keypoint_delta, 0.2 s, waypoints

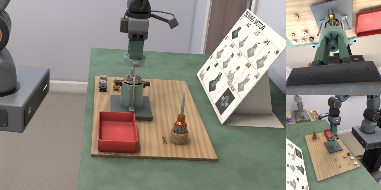R 14 415 1303, 0 100 0, 8 0 -100, 23. Base. Camera 1409, 3 39 92, 100 -8 0

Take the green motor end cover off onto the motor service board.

R515466506500500492499500509 B500500500
